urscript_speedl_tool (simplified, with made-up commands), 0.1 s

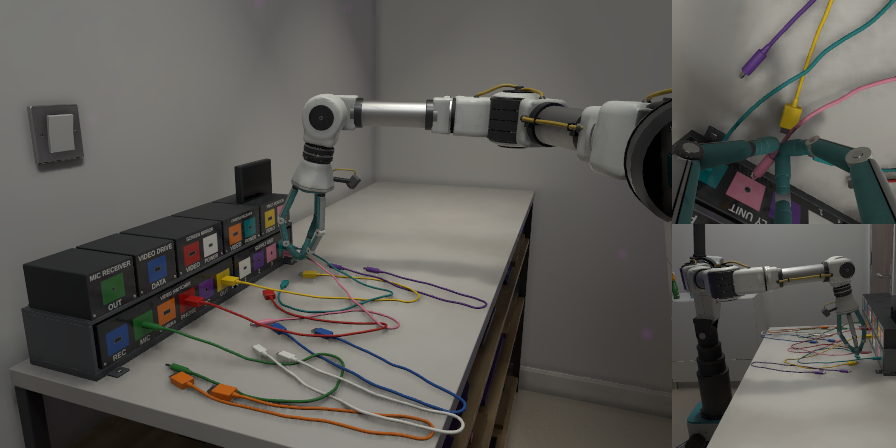R -78 344 1075, -19 98 8, -37 1 -93, 1, tips 0 -12 199, 2 1 199, -6 2 199. Base. Camera 393, 0 25 97, 100 1 0

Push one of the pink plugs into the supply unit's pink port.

speedl(in_tool([0.000, 0.000, 0.000, 0.00, 0.00, 0.00]), a=5)
rq_move(255)
set_thumb([0.000, 0.000, 0.000])
set_index([0.000, 0.000, 0.000])
set_middle([0.000, 0.000, 0.000])
set_base([0.000, 0.000, 0.00])
